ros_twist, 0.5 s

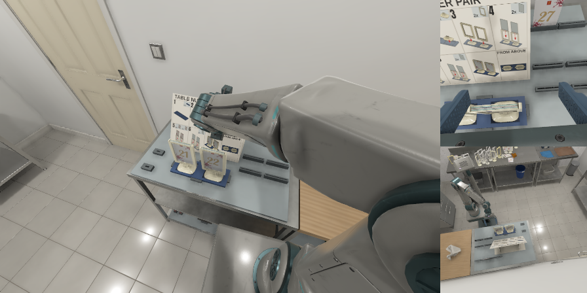R 412 260 352, 62 -2 -78, -5 -100 -1, 110. Base. Camera -1 170 747, 64 16 -75, 25 -97 0

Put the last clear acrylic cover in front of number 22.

twist: {linear: {x: 0.000, y: -0.014, z: 0.021}, angular: {x: 0.00, y: 0.00, z: 0.00}}
gripper: {position: 0.110}
cmd_vel: {linear: {x: 0.000, y: 0.000}, angular: {z: 0.000}}
